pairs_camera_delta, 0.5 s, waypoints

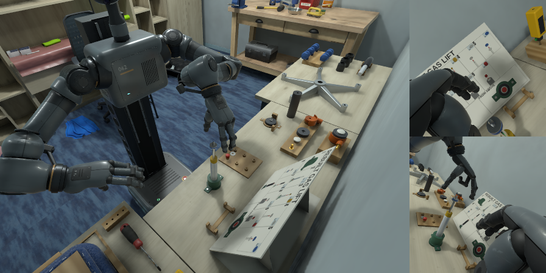R -231 123 587, 36 47 80, 91 -36 -20, 96, tips 17 -13 122, 29 106 123, 6 107 125, -18 107 121. L 39 4 696, -2 78 62, -57 -52 63, 96, tips 17 13 122, 29 -106 123, 6 -107 125, -13 -41 66. Base. Camera 1525, -4 -73 -69

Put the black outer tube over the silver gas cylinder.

R: position x=+0 y=+0 z=+0 | L: position x=+35 y=-24 z=+26 rotation rx=+0.5 ry=+0.3 rz=+0.4 grip=-26 thumb thumb_x=+0 thumb_y=-19 thumb_z=+2 index index_x=-1 index_y=+17 index_z=+2 middle middle_x=+0 middle_y=+13 middle_z=-1 ring ring_x=+0 ring_y=+0 ring_z=-1 | base forward=+0 left=+0 turn_left=+0.0
